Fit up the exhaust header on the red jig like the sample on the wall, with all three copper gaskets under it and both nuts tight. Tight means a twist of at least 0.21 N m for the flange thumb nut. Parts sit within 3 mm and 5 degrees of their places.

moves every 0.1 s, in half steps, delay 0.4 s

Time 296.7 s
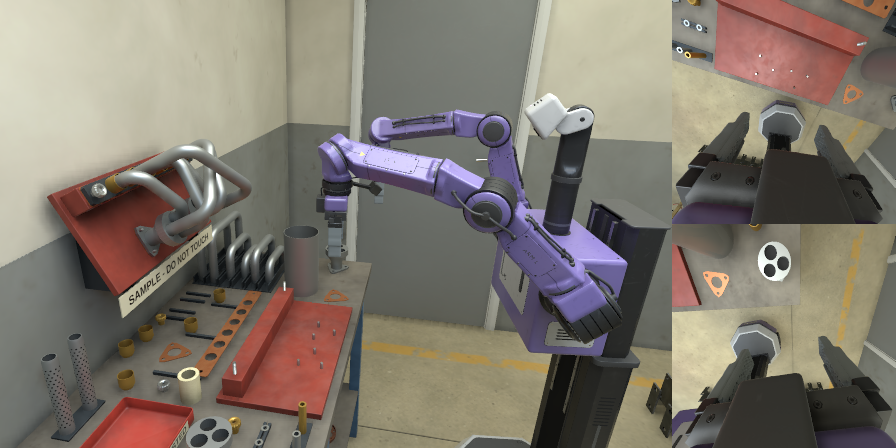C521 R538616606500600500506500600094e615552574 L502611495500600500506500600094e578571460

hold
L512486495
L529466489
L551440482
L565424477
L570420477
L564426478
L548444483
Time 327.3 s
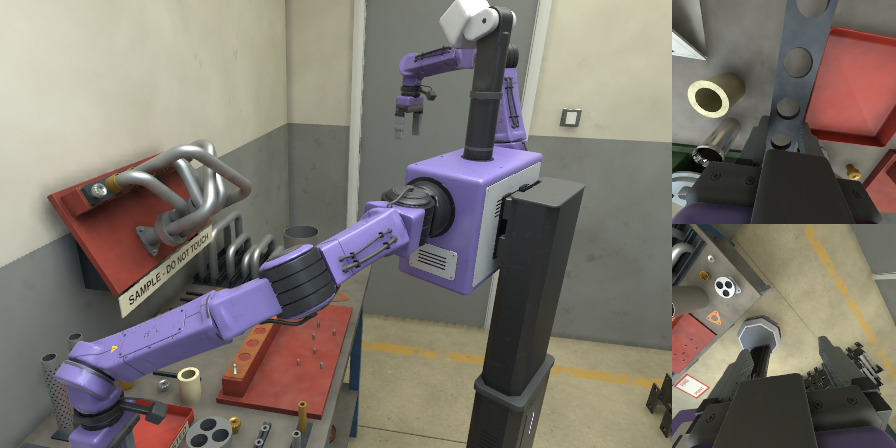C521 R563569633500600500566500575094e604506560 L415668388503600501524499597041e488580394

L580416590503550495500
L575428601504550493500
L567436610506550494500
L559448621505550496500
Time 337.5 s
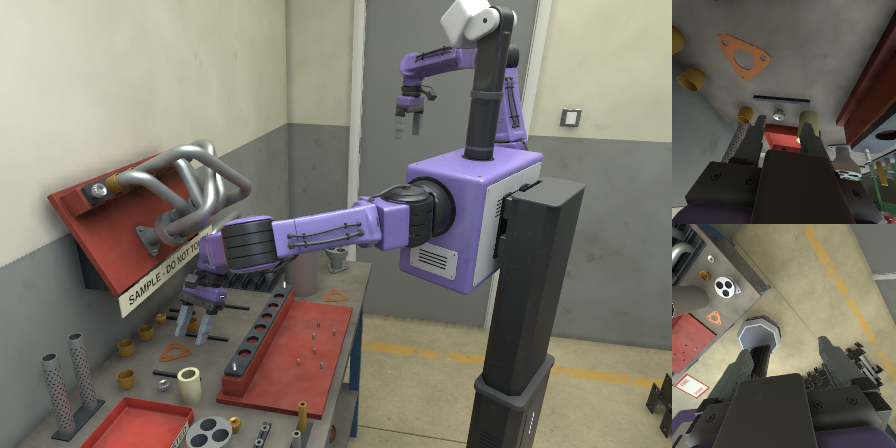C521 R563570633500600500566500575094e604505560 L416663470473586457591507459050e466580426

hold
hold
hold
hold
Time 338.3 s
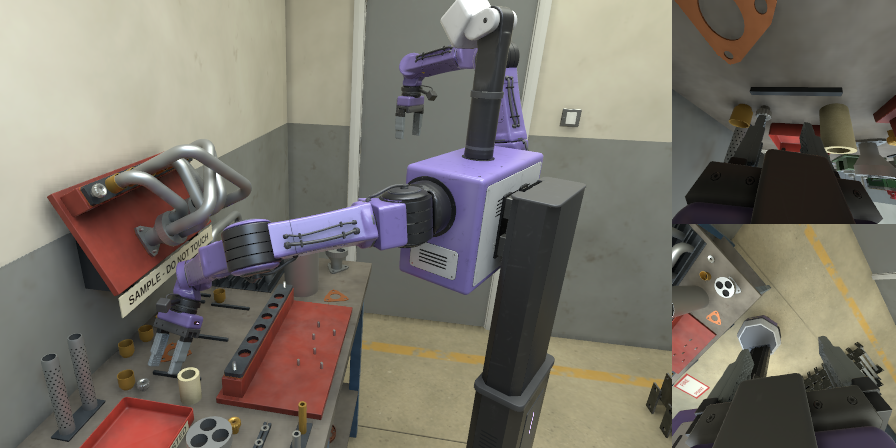C521 R563570633500600500566500575094e604505560 L406672458475582448590500457050e465584431

L481522485
L486524483
L491526484
L492526482
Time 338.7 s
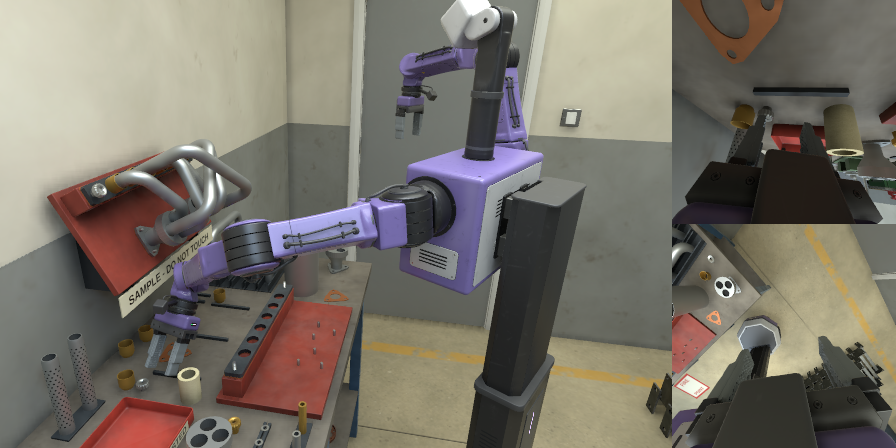C521 R563570633500600500566500575094e604505560 L405673457475582448590500457050e465584432

L494526483e503516499
L493520487
L497518489500500500460
L497518489501500498460
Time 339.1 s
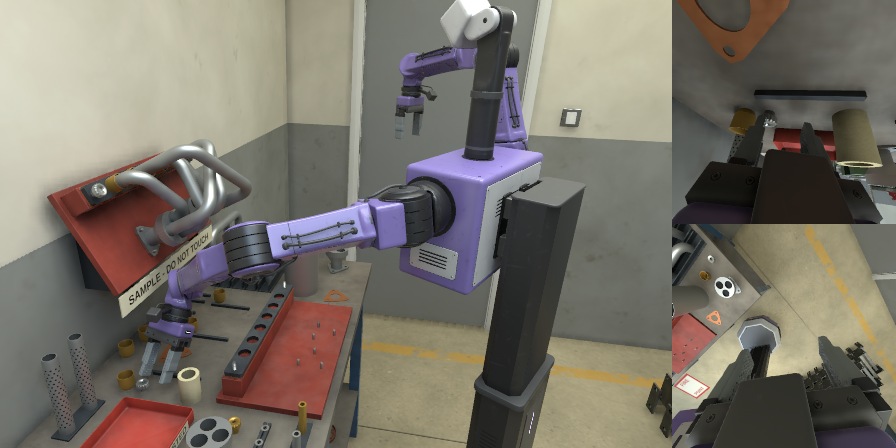C521 R563570633500600500566500575094e604505560 L402677455476582448590500457050e465586434

L497518489499500497460
L497506496501500498480
L502498501500500500500
hold
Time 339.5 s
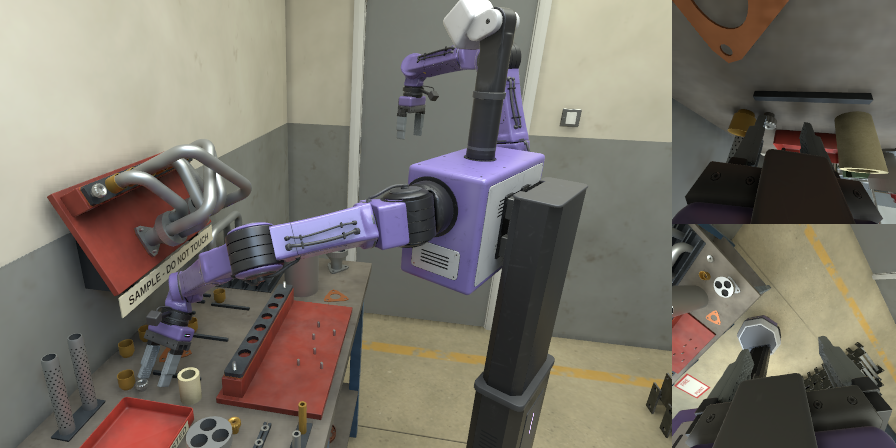C521 R564570634500600500566500575094e604506560 L401679454474582449590501456035e465587434

hold
hold
hold
hold
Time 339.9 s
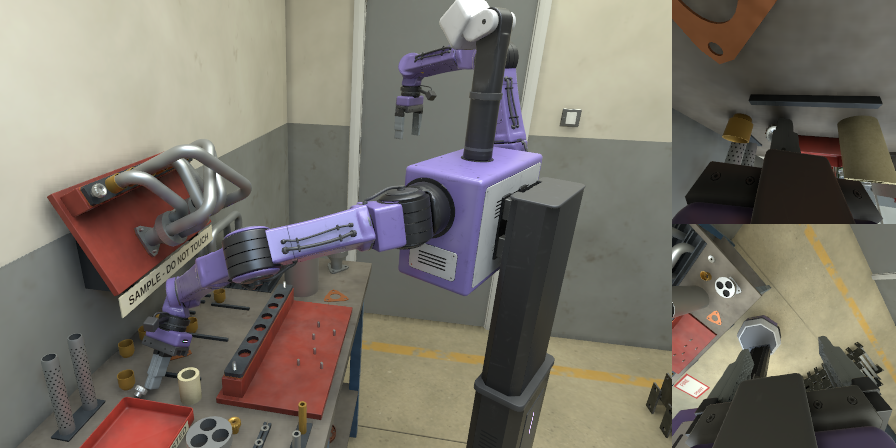C521 R563570633500600500566500575094e604506560 L401681453475582449590500456000e465588433

hold
hold
hold
L501488507497500501514
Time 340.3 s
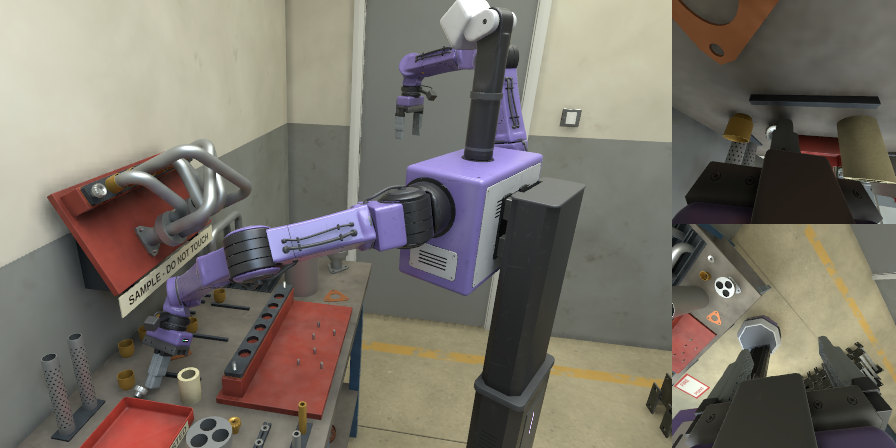C521 R563570633500600500566500575094e604506560 L401681453475582449590500456000e465588433

L500476512494500503523
L494468511484498507500
L490468506478498511511
L484474500474496511500
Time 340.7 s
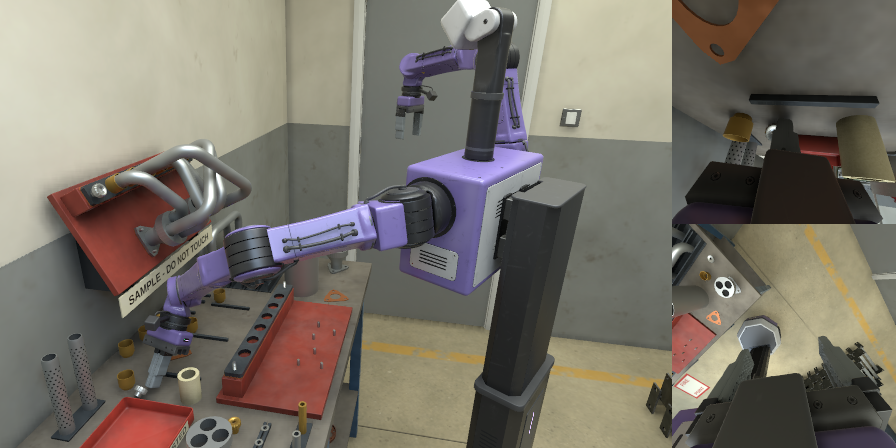C521 R563570633500600500566500575094e604506560 L401680453475582449590500456002e465588433

L485480498475498512500
L488488498
hold
L498496499496500503500
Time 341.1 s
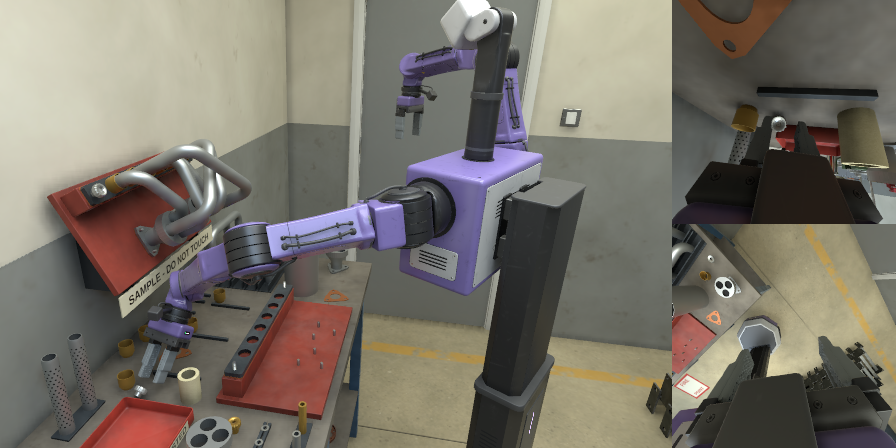C521 R563570633500600500566500575094e604506560 L400676454472577442590500457034e464587436

hold
hold
hold
hold
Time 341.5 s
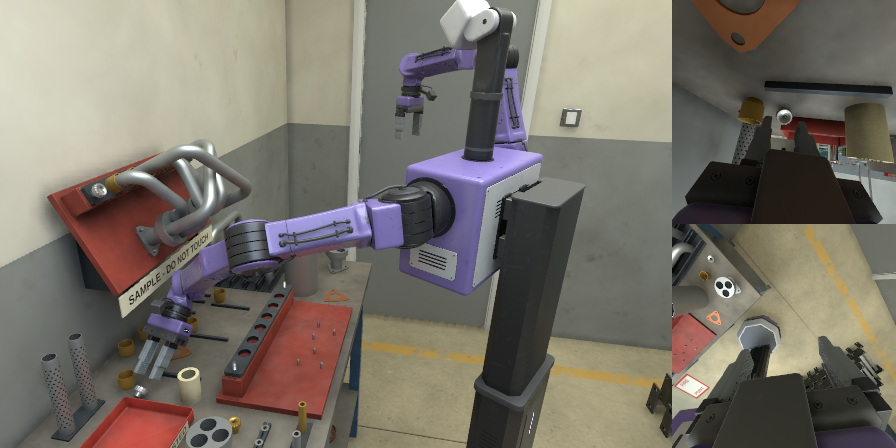C521 R563570633500600500566500575094e604506560 L398674454470570435591500458034e464588440

L495508493
L493518484
L490524476500502500500
L488526473
L488528473500504500500
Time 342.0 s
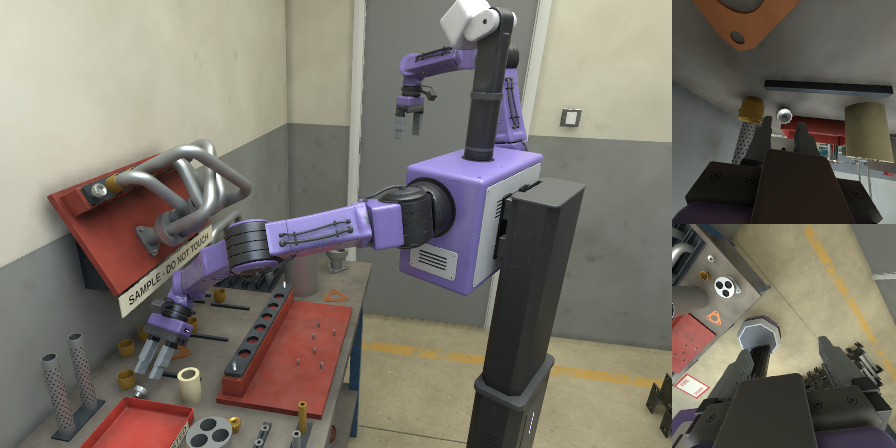C521 R563570633500600500566500575094e604506560 L398674454469570435591500458034e463588441

L487526474
L492520482
L494510490500502500500
hold
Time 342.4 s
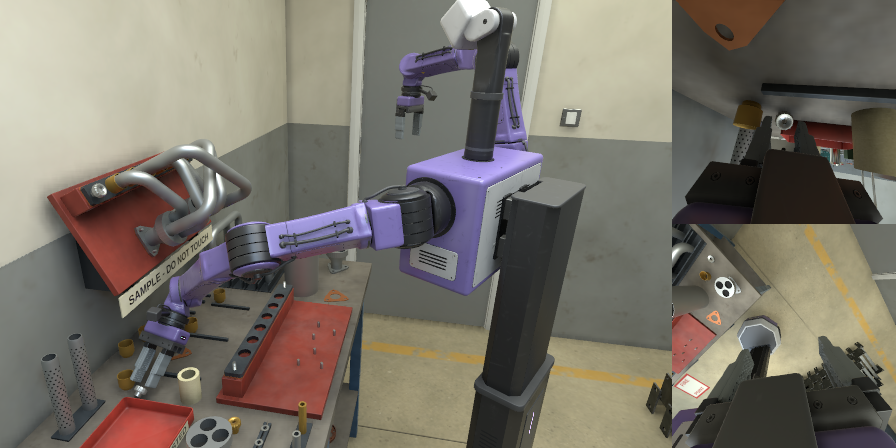C521 R563570633500600500566500575094e604506560 L397677451469570435590500457034e464589441

hold
hold
L500500500500500500466
hold
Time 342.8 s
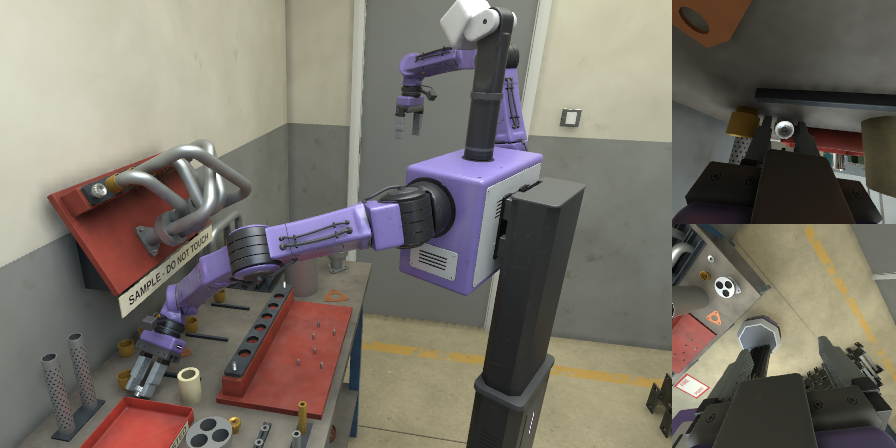C521 R563570633500600500566500575094e604506560 L395680448468570435590500456034e464591441

hold
hold
hold
hold
L502486501e501500487
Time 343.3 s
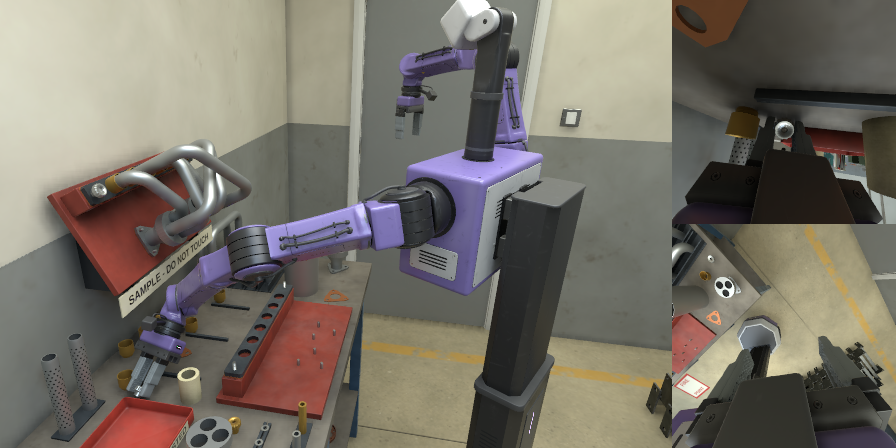C521 R563570633500600500566500575094e604506560 L395681447468570436590500456026e464591441

L504474502e502488480
L516458513504500500500e500476466
L530448528510502499500
L550444546523502496500
L565442556533504493500
L577442559544504490500
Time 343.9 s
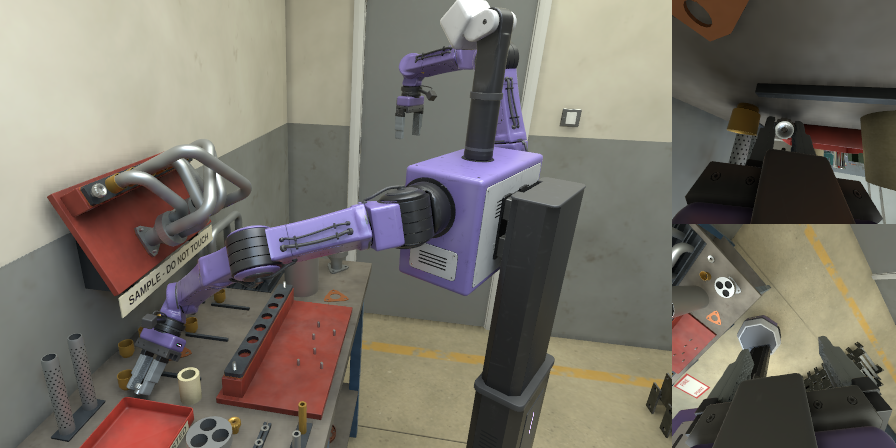C521 R563570633500600500566500575094e604506560 L395678448468570436590500456026e464591440

L585442556550504489500
L590446540552504485500
L590452522551502482500
L588460503549502477500
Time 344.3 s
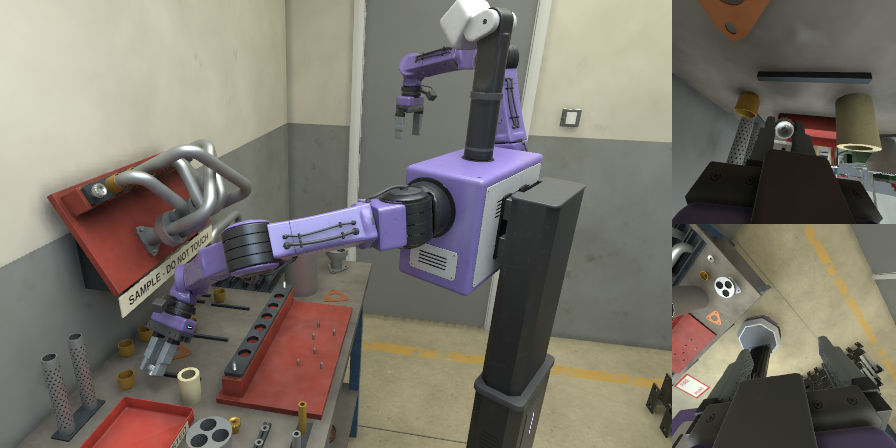C521 R563570633500600500566500575094e604506560 L401671453468576443589503455026e465584431

L583468491547500473500
L579476484546500471500
L577480481544500470500
L575482480543502467500
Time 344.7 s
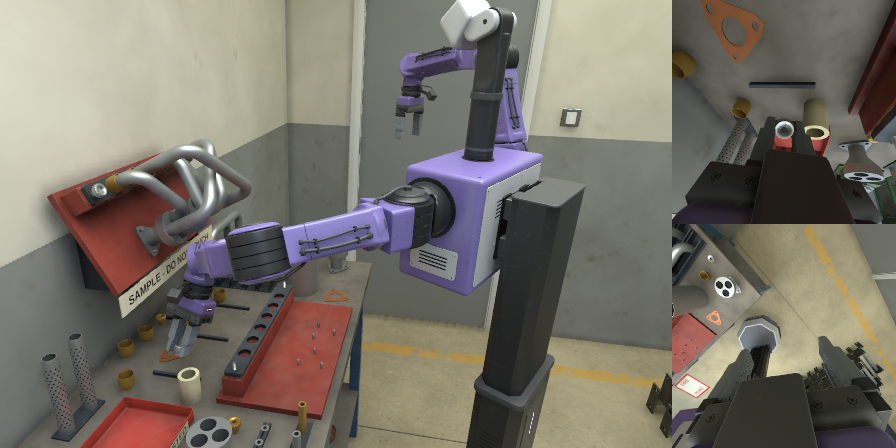C521 R563570633500600500566500575094e604506560 L416662460474591469588510454026e471578415

L575484480543502467500
L575486480543500467500e570502443
L573488479542500469500e573500447
L569496479536500476500e564500458
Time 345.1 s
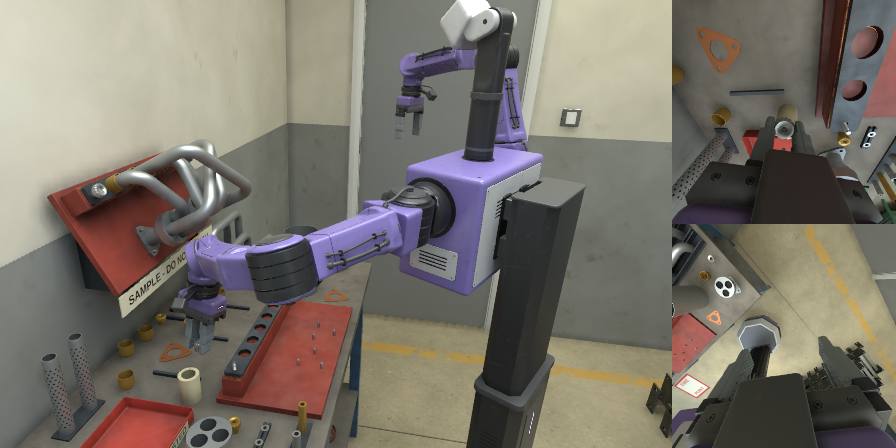C521 R563570633500600500566500575094e604506560 L427658458486598489589508456026e482578400

L560502478526500482500
L540504486
L523504492507500495500
hold
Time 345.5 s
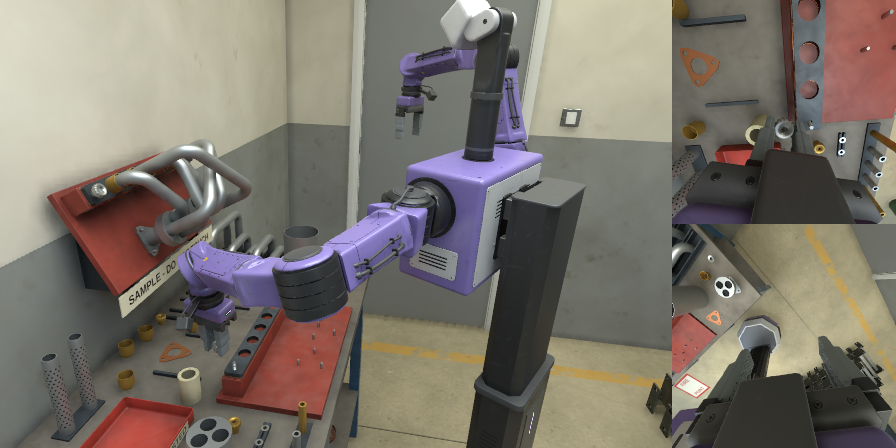C521 R563570633500600500566500575094e604506560 L439656455503599512590502457026e493578390

hold
hold
hold
hold
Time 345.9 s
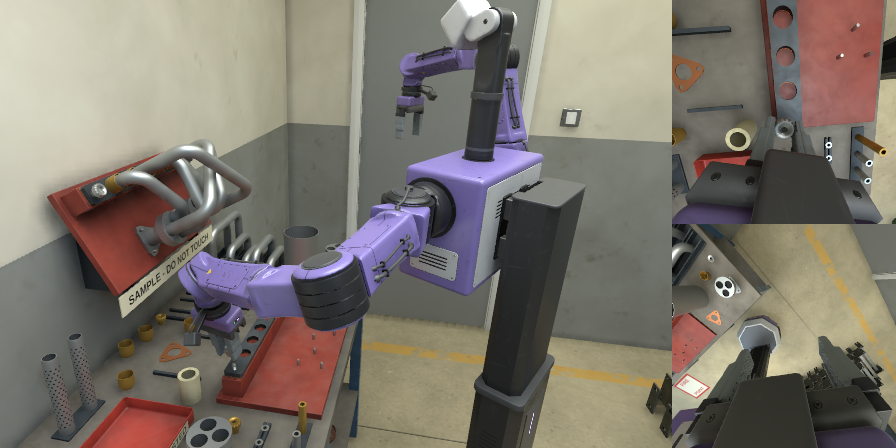C521 R563570633500600500566500575094e604506560 L446656452511597523590500457026e500578386

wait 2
L501500498
L506502494498500499500
L508504490497500501500
L509504489
L509506489496500503500
L508506490
L507508492496500503500
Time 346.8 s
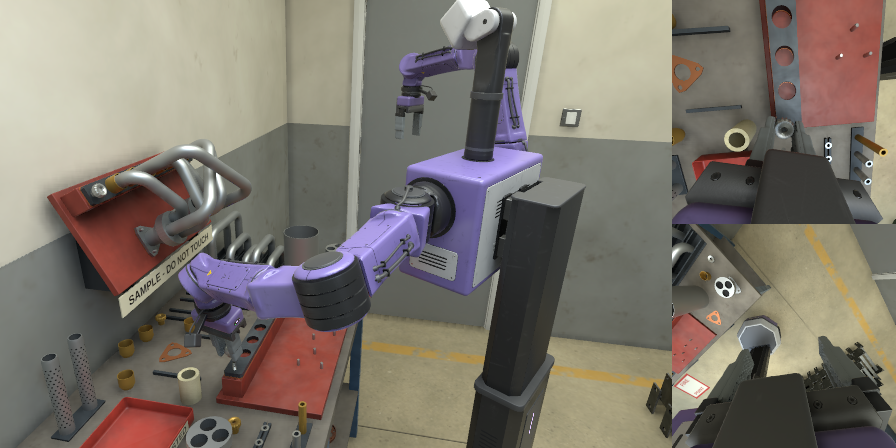C521 R563570633500600500566500575094e604506560 L447657452511597523590500457026e500579386

L504510493497500501500
L502512496
L501514498
L500514500
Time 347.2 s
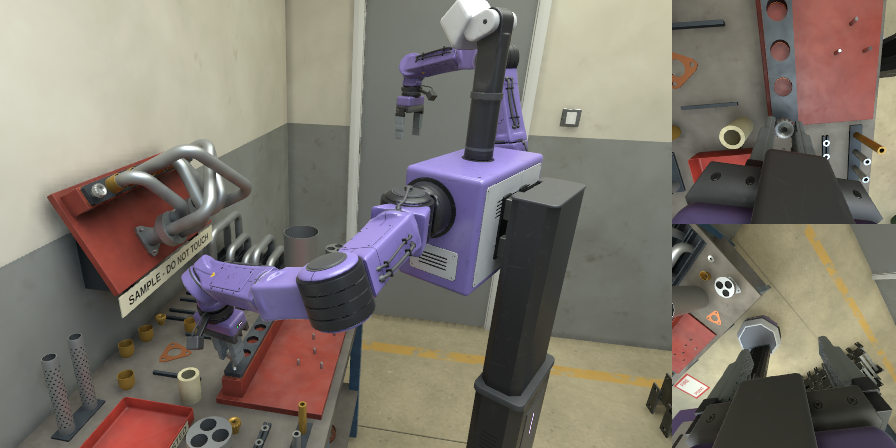C521 R563570633500600500566500575094e604506560 L448658450510597522590500457026e502578385

L500514500
L500514500
L502514501
L502512501
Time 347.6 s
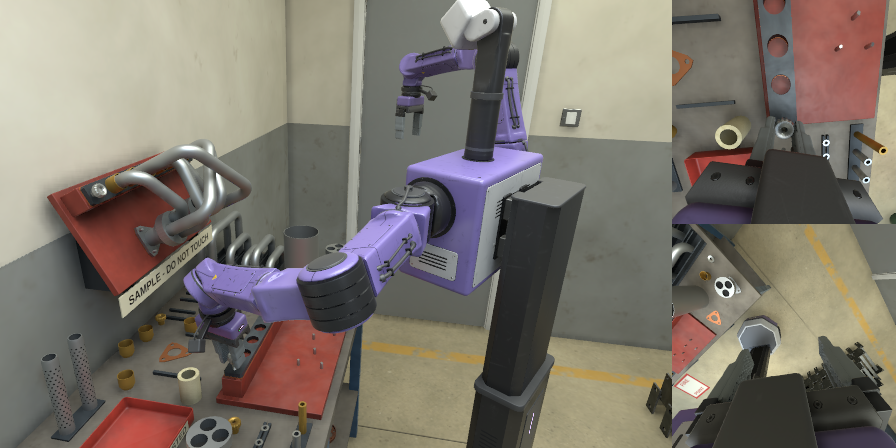C521 R563570633500600500566500575094e604506560 L448659449510597520590500457026e502578385

hold
L500500500
hold
hold
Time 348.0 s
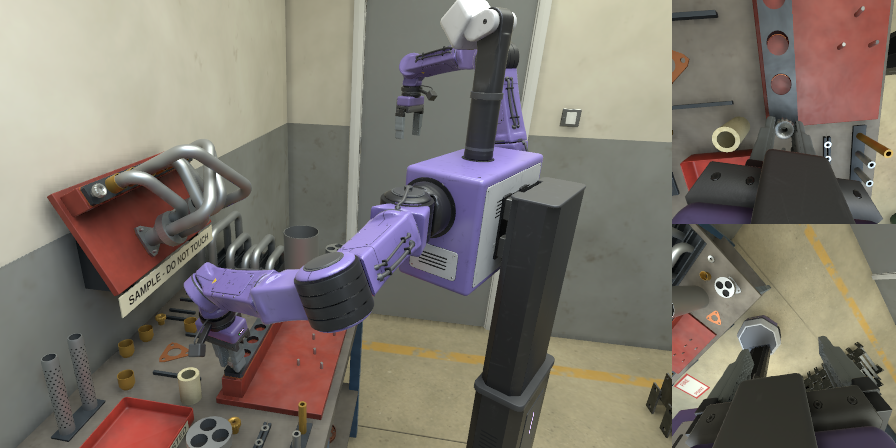C521 R563570633500600500566500575094e604506560 L448662449510597520590500457026e501579385

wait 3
L500500500500500500515
L500500500500500500509
hold
hold
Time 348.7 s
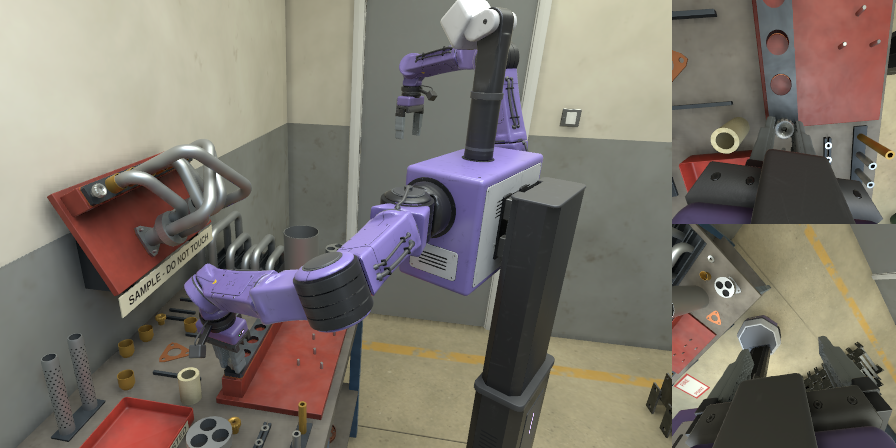C521 R563570633500600500566500575094e604506560 L448662450510597520590500457026e501579386

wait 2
L501480498
L501458498499500502500
L501428498491500504500
L501410498484502507515
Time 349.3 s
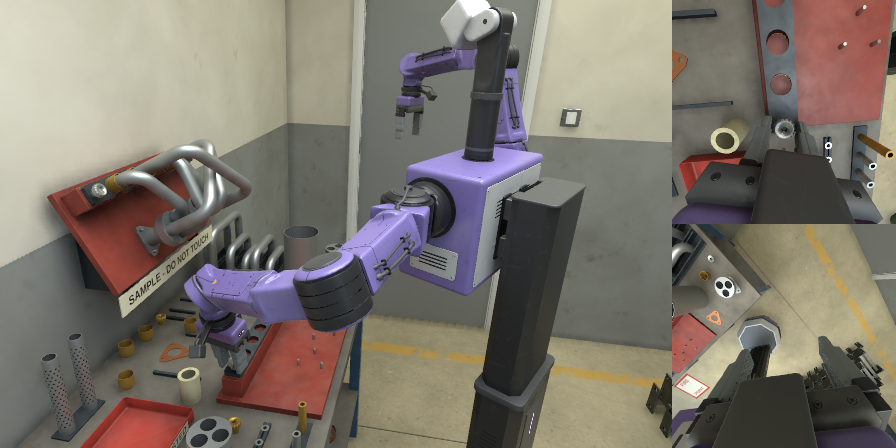C521 R563570633500600500566500575094e604506560 L448662450510597520590500457035e501579386

L501410503479500509500
L502426505479500509500
L502464508482500508500
L503504506482500508500
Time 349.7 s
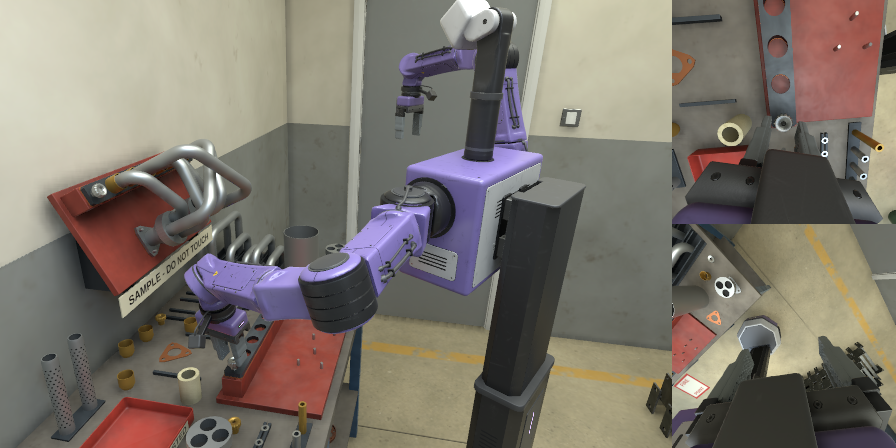C521 R563570633500600500566500575094e604506560 L448655449509598518590500457035e503578385

L503542504484500507500
L501564498485500506500
L499554497490502506500
L501534498
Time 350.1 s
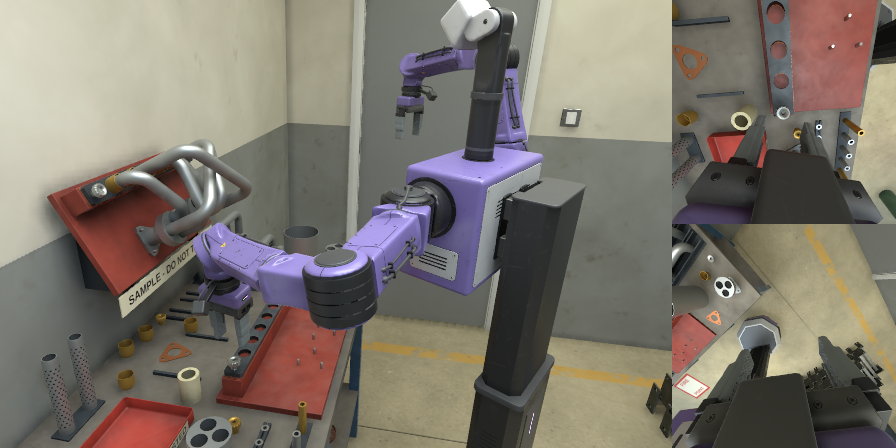C521 R563570633500600500566500575094e604506560 L449645450504600508590500457050e503577384

hold
hold
L500500500
hold
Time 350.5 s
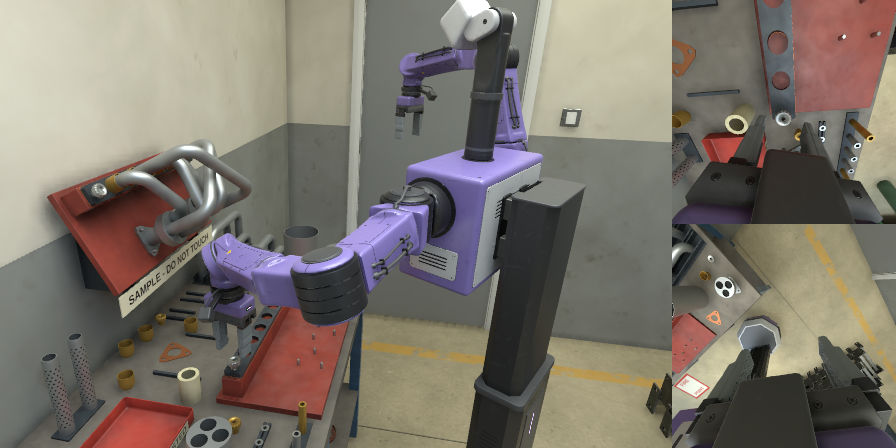C521 R563570633500600500566500575094e604506560 L449653450501600501590500456050e500577386

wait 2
L500514500500498500500
L498530499
L498542499
L498544499501498498500
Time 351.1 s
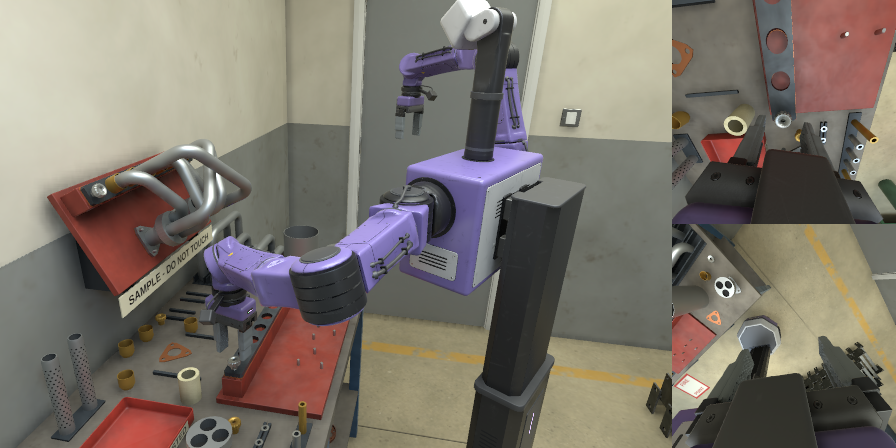C521 R563570633500600500566500575094e604506560 L449654450500600500590500456050e499577387

L498532499
L500518500
hold
hold
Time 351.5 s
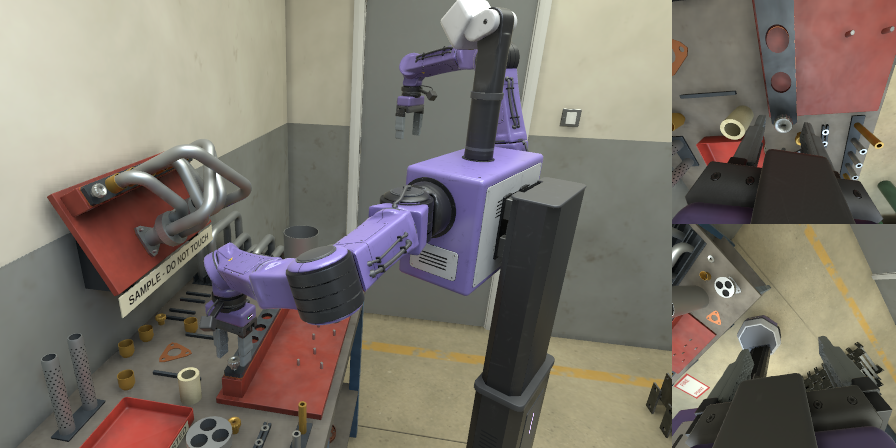C521 R563570633500600500566500575094e604506560 L449658450500600500590500457050e498577387

hold
L500500500500500500460
L500500500500500500460
L500500500500500500461
hold
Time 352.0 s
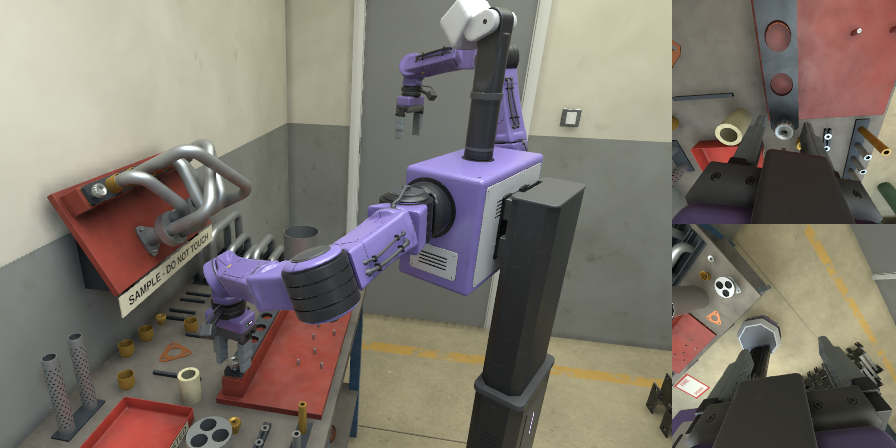C521 R563570633500600500566500575094e604506560 L449662450500600500590500457050e497577388

hold
hold
L500500500500540500500
L500500500500582500500
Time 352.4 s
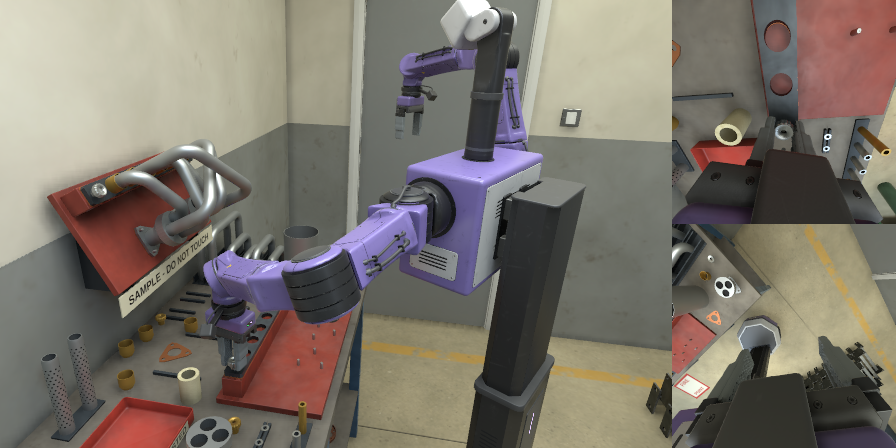C521 R563570633500600500566500575094e604506560 L449662450500600500590500457026e497577388

L500500500500616500500
L500500500500628500500
L500500500500632500500
L500500500500634500500
L500500500500636500500
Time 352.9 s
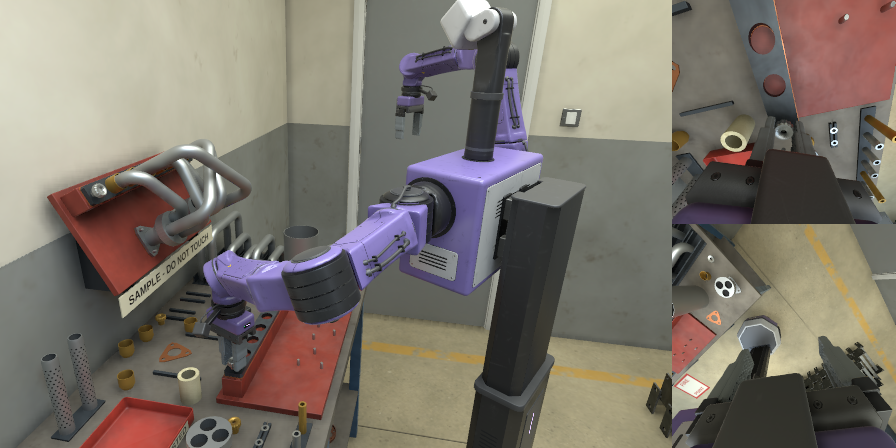C521 R563570633500600500566500575094e604506560 L449662450501600500578500437026e497577388

L500500500500636500500
L500500500500636500500
L500500500500636500500
L500500500500636500500
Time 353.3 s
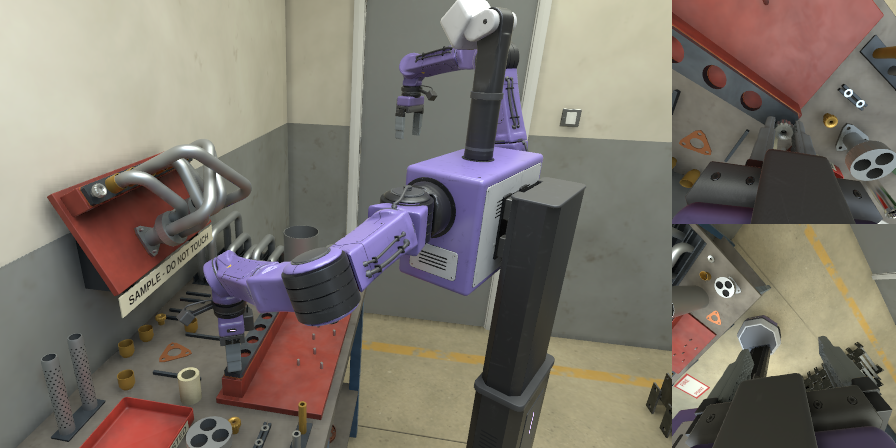C521 R563570633500600500566500575094e604506560 L449662450501600500517500402026e497578388

L500500500500628500515
L500500500500594500512
L500500500500556500500
L500500500
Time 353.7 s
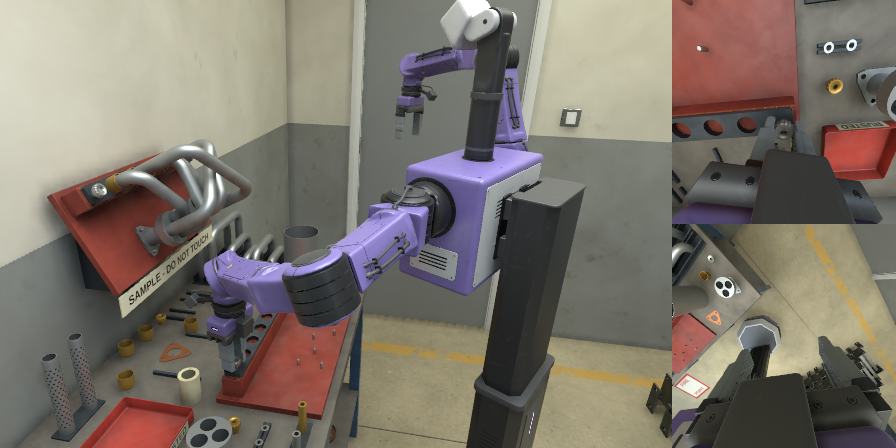C521 R563570633500600500566500575094e604506560 L449662450500600499447500415026e497579388

L500500500500502500500
L500500500500458500500
L500500500500412500500
L500500500500376500500
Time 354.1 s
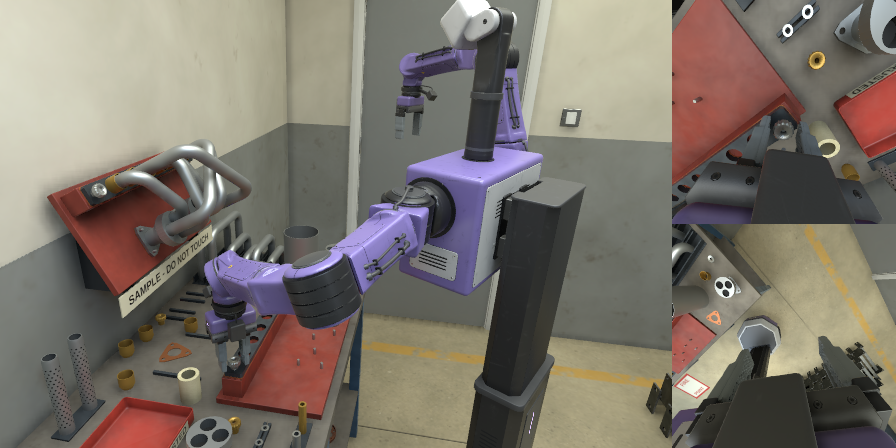C521 R563570633500600500566500575094e604506560 L449662450500600499413500450038e497579388

L500500500500358500500
L500500500500354500500
L500500500500352500500
L500500500500350500500
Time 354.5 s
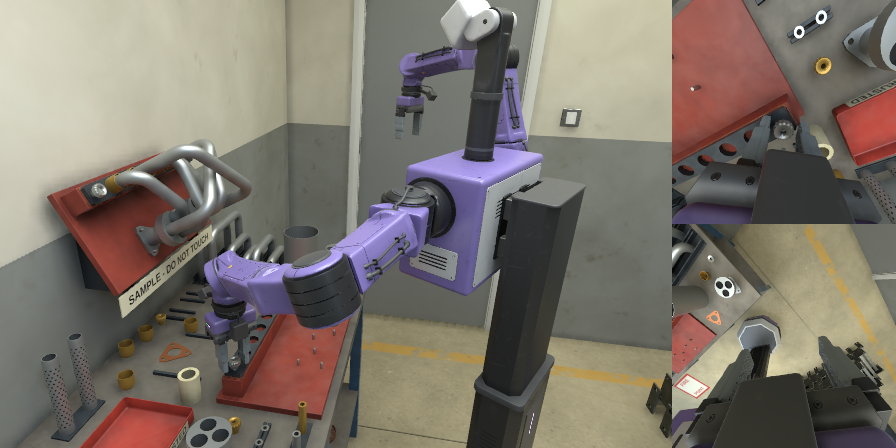C521 R563570633500600500566500575094e604506560 L449662450500600499428500431038e497579388

L502500501500350500500
L502500501500350500500
L500500500500350500500
L500500500500350500500
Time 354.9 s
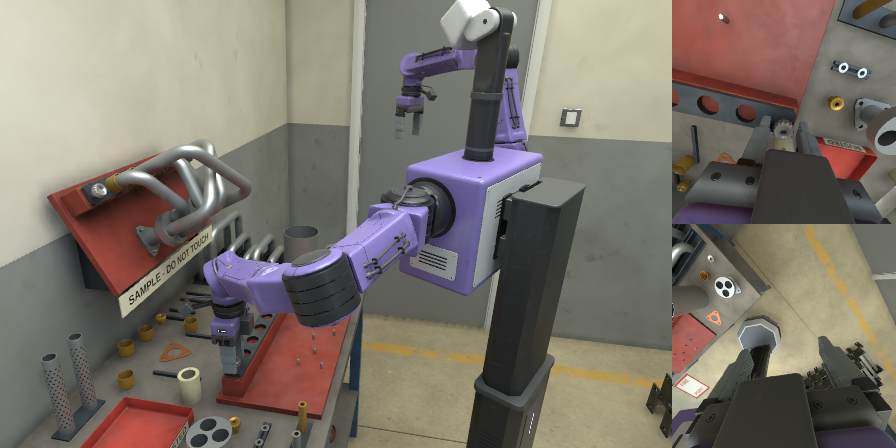C521 R563570633500600500566500575094e604506560 L448662450500600500498500400038e497579388

L500500500500352500500
L500500500498352499500
L500500500498352499500
L500500500500350500500e495490502
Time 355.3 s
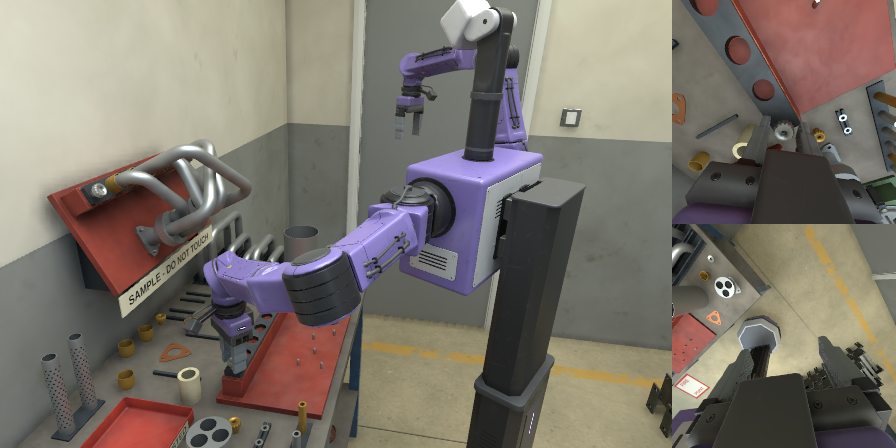C521 R563570633500600500566500575094e604506560 L449662450500600500571500430038e497578388

L500500500500350500500
L500500500500350500500
L500498500500350500500
L500500500500350500500
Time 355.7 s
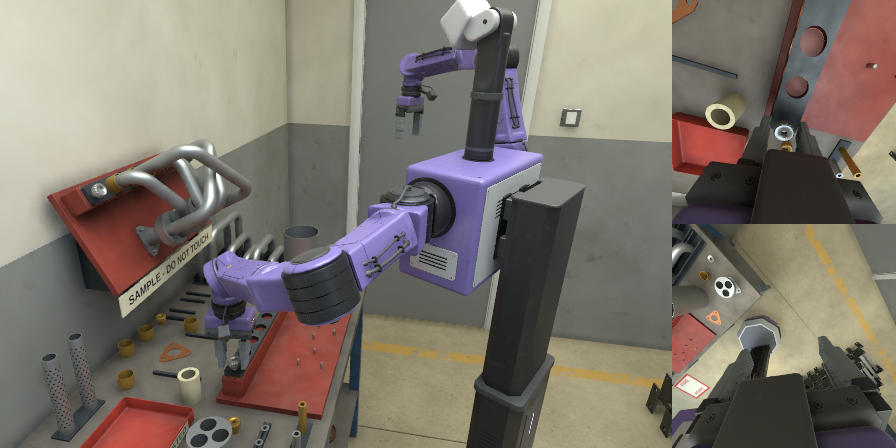C521 R563570633500600500566500575094e604506560 L448662450500600500600500502038e497578388

L502500501500350500500
L500500500500352500500
L500500500500352500500
L500500500500352500500
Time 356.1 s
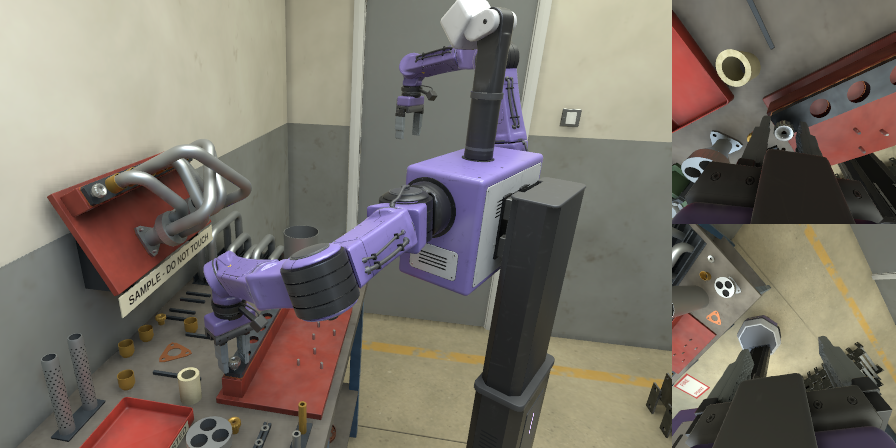C521 R563570633500600500566500575094e604506560 L448662450500600500574500567038e496576388

L500500500500350500500
L500500500500350500500
L500500500500350500500
L500500500500350500500
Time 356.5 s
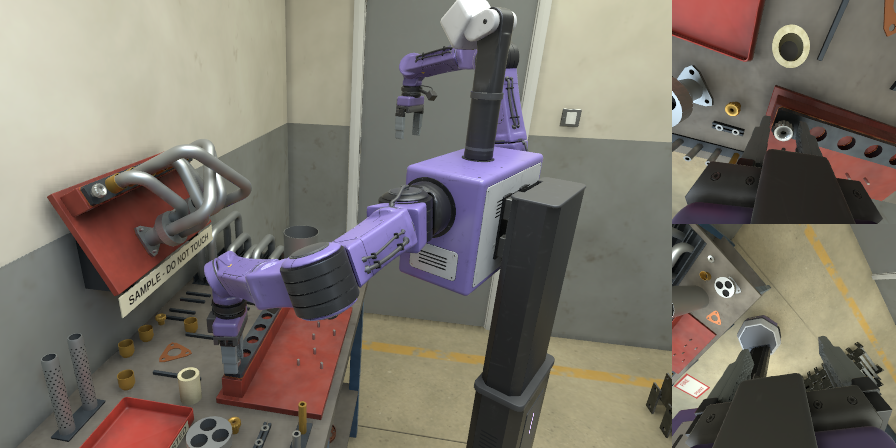C521 R563570633500600500566500575094e604506560 L448662450500600500503500600038e496576388

L500498500500358500500
L500498500500396500500
L502498501500440500500
hold
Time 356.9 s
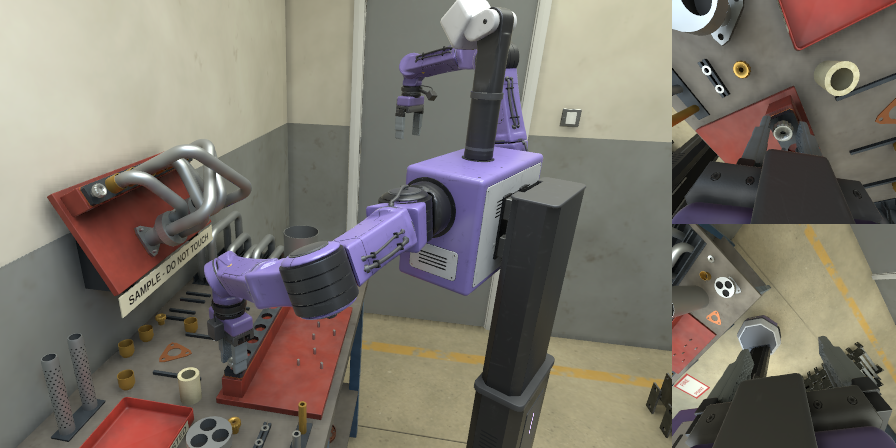C521 R563570633500600500566500575094e604506560 L448662450500600500423500564038e496576388

L500500500500492500476
hold
hold
hold
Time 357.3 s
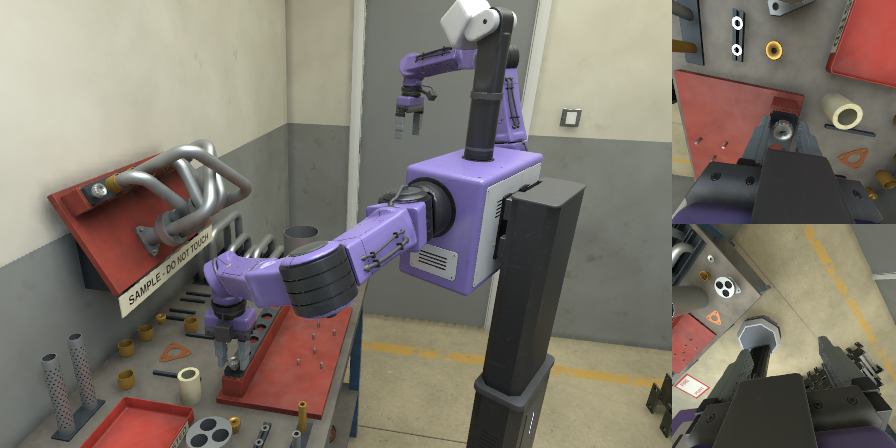C521 R563570633500600500566500575094e604506560 L448662450500600500401500517038e496576388

L500502500499506502500
L500502500499544502500
L500502500502588501500
L500502500500624500500
L500502500500640500500
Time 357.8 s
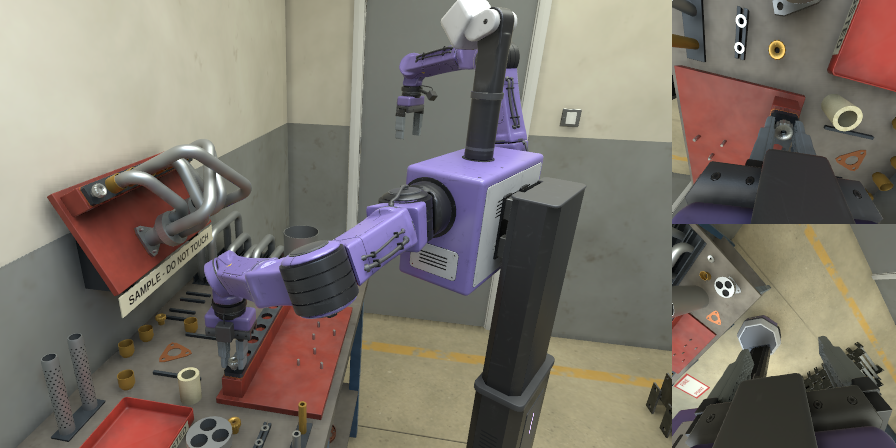C521 R563570633500600500566500575094e604506560 L449662450500600500401500513026e496576388

L500502500500646500500
L500500500500648500500
L500500500500650500500
L500500500500650500500
